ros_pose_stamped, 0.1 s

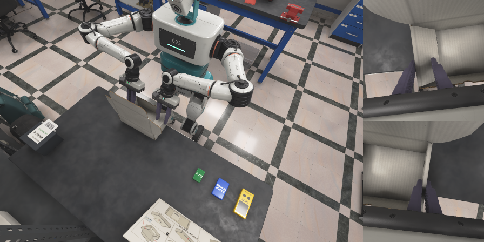R 422 -128 45, 34 0 -94, 1 -100 1, 9. L 420 82 63, 32 -1 -95, 1 -100 1, 40. Base. Camera 809 375 847, -48 -22 -85, -50 86 6
right_pose: {position: {x: 0.4216, y: -0.1276, z: 0.0450}, orientation: {x: 0.985, y: 0.003, z: 0.174, w: 0.003}}
right_gripper: {position: 0.0086}
left_pose: {position: {x: 0.4196, y: 0.0821, z: 0.0628}, orientation: {x: 0.987, y: 0.004, z: 0.161, w: 0.003}}
left_gripper: {position: 0.0395}
base: {forward: 0.0000, left: 0.0000, turn_left: 0.000}

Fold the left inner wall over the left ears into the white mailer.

right_pose: {position: {x: 0.4211, y: -0.1260, z: 0.0454}, orientation: {x: 0.985, y: 0.009, z: 0.173, w: -0.003}}
right_gripper: {position: 0.0000}
left_pose: {position: {x: 0.4188, y: 0.0886, z: 0.0446}, orientation: {x: 0.984, y: -0.009, z: 0.155, w: -0.089}}
left_gripper: {position: 0.0373}
